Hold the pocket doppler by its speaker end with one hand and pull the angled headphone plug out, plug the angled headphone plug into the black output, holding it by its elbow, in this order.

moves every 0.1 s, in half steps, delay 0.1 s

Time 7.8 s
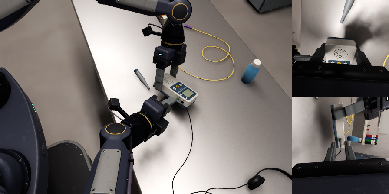C559 R518653335558544569528410533021e482586228 L515663357492587452559543569070e444591388

hold
hold
hold
R505504509
R512510516
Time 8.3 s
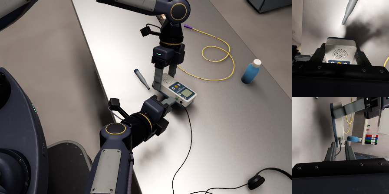C559 R518653335558544569528410533021e482586228 L514663357491587452558543569070e443591388

R514512520
R514510520
R511506515
R504504511
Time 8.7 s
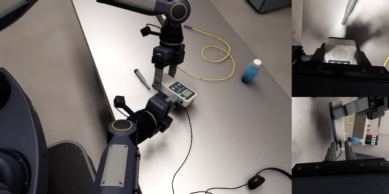C559 R522656338558544569528410533021e485589231 L514663357491587452558543569070e443591388

hold
R498500501
R497498499500500500479
hold
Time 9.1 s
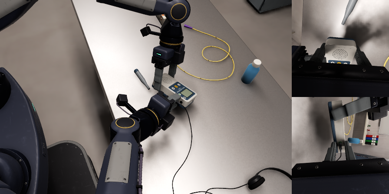C559 R523656340558544569528410533021e486590233 L514663357491587452558543569070e443591388

hold
hold
hold
hold
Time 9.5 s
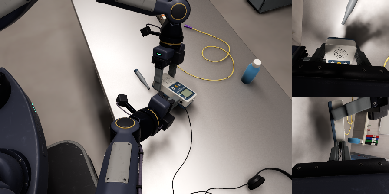C559 R523656340558544569528410533007e486590233 L514663357491587452558543569070e443591388

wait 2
R495496499499502498500
R493494495
R492492493497504499500
R488492491497504499500
R487490489
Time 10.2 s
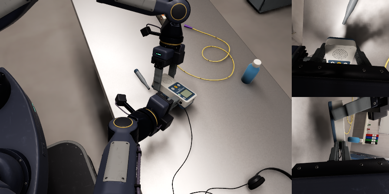C559 R522656339560544567529410534007e486588233 L514663356491587451559544568070e443591388

R485488486
R485488486
R489490488
R497494490500498500500
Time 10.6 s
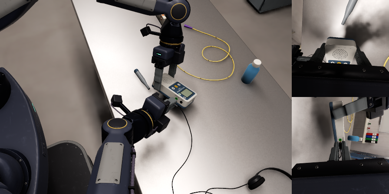C559 R519654336560544566529410534007e484586232 L514663357491587452558543569070e443591388

R507498492503496501500
R514500492
R516500491503498501500
R511500496
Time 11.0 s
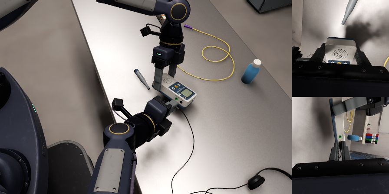C559 R521654334559544568528410533007e483586228 L514663357491587452558543569070e443591388

R509502499500498500500
hold
hold
hold
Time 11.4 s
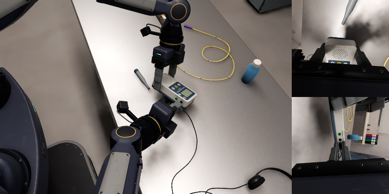C559 R523654334558544569528410533007e482587227 L514663357491587452558543569070e443591388

R499500503502498499500
R504502507
R505504509
R505504509501498502500
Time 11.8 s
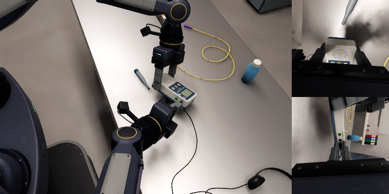C559 R524655334558543570528410533007e483589227 L514663357491587452558543569070e443591388

R505504509501496502500
R505504509
R506504510502498499500
R508506514502498499500
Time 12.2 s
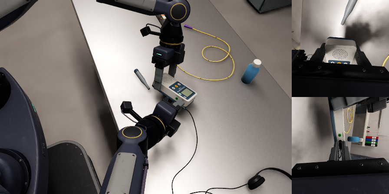C559 R525656336556543571528410533007e484590227 L515663357492588453557543570070e443591388

R508506514
R510506513500498500500
R509506511
R506506510
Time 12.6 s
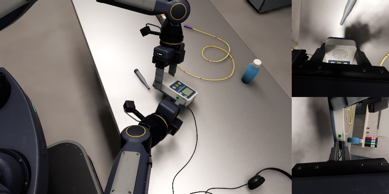C559 R527657338555542572527409533007e485593228 L515663358493588454555542572070e443591388

R500500504499504498500
R495496496497506499500
R491492492497508499500
R490492490497508499500
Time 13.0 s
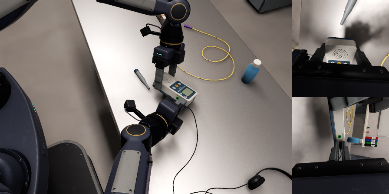C559 R527657338556543571527410533007e486592229 L515663358492588453556543571070e443591388

R493494495497504499500
hold
hold
hold
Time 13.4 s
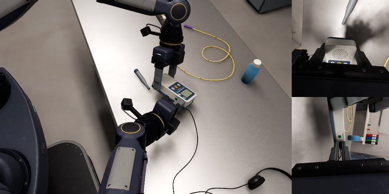C559 R526656337558544568528410533007e485589230 L514663357491587452559544568070e443591388

R496498498500500500516
hold
hold
hold
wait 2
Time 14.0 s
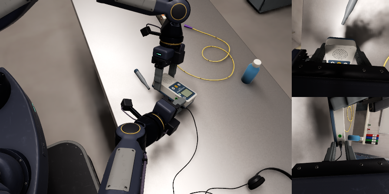C559 R526656336558544568529410533023e485589230 L514663357491587452558543569070e443591388

R494494497
R487488489
R478482478
R468476468
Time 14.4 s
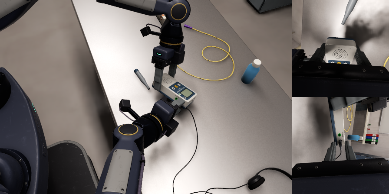C559 R524655334558544568529410533023e484588229 L514663357491587452558543569070e443591388

R464474461
R462472457
R467476466
R473482474
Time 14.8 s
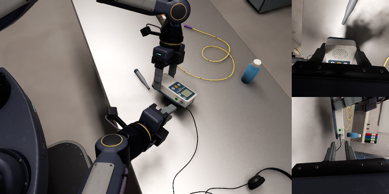C559 R517649326559544568528410533023e475581222 L514663357491587452558543569070e443591388

R482488485
hold
hold
R498498501
hold
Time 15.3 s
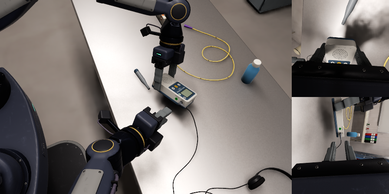C559 R514648323558544568529410533023e471578218 L514663357491587452558543569070e443591388

hold
L510498501501504495500
L524498502506510490500
L538502501510516485500
L547504501512520481500
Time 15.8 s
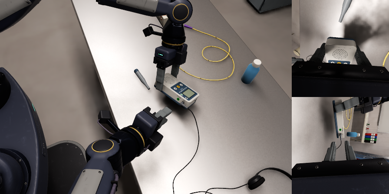C559 R514648323558544568529410533023e471578218 L517663357493589454562540567070e445593386

L545506502514522480500
L541510504516522479500
L534512503516522479500
L529514502516522479500
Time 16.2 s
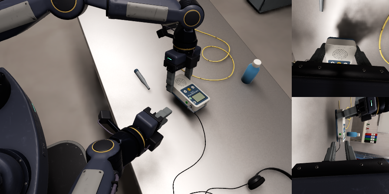C559 R514648323558544568529410533023e471578218 L527665357499594465577524559070e450600377

L523518503513520479500
L518520503511520480500
L512520505510516485500
L504518502507510492500
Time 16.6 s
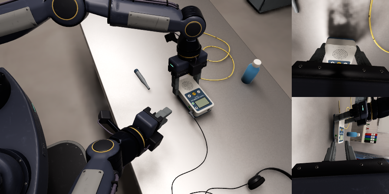C559 R514648323558544568529410533023e471578218 L533669358507596474587507549070e451601374

L498514501
L498506501
L496502500499500498500
hold
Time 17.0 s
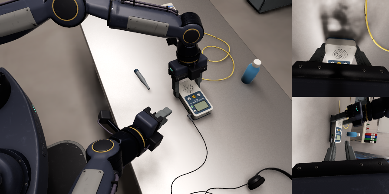C559 R514648323558544568529410533023e471578218 L534673358510597478590500544070e451602374

hold
hold
L497498499500500500520
hold
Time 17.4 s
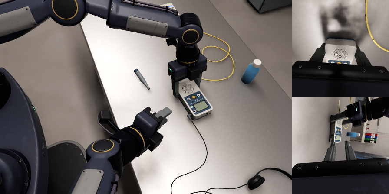C559 R514648323558544568529410533023e471578218 L534674358511597478590500544070e451601374

hold
hold
hold
hold
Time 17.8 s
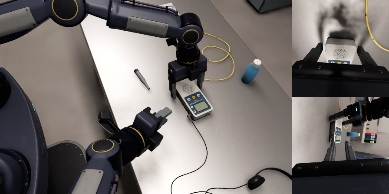C559 R514648323558544568529410533023e471578218 L534673358511597478590500543090e451601374

L496490505
L495476507
L492456509500500500505
L489438513
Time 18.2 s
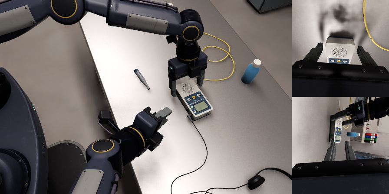C559 R514648323558544568529410533023e471578218 L534670359511597478590500544090e450600375

L488426516500500500509
L489424518
L489432518
L491450512
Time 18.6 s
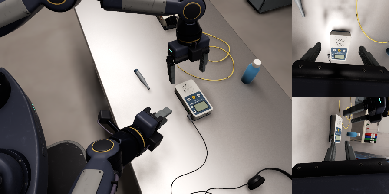C559 R514648323558544568528410533023e471578218 L532655362511597478590500544099e448592376

L492468507
L495486503
L497494502
hold
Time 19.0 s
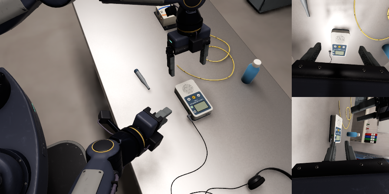C559 R514648323558544568529410533023e471578218 L532649364511597478590500544099e447589377

hold
hold
hold
hold
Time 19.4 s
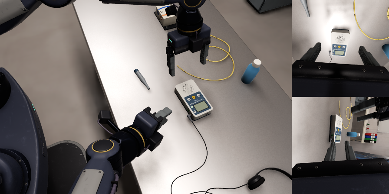C559 R514648323558544568529410533023e471578218 L532649364511597478590500544099e447589376

hold
hold
hold
hold
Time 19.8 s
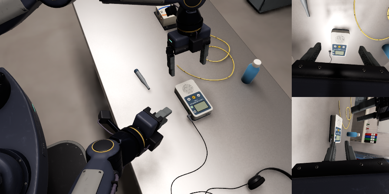C559 R514648323558544568529410533023e471578218 L532649364511597478590500544099e447589376

done
